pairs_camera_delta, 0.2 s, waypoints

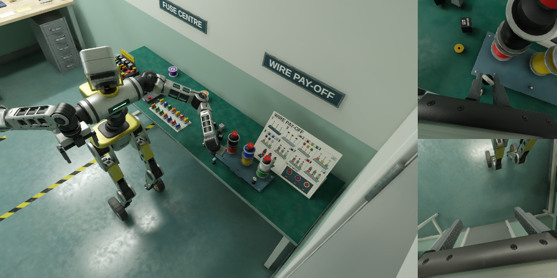R -499 50 1077, -4 64 76, 71 -52 48, 110. L 60 74 1556, 24 28 93, 80 48 -35, 21. Base. Camera 1315, 4 -64 -77

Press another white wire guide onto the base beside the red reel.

R: position x=+0 y=+0 z=+0 | L: position x=+9 y=+11 z=+1 rotation rx=+0.4 ry=-5.8 rz=-6.9 grip=-21
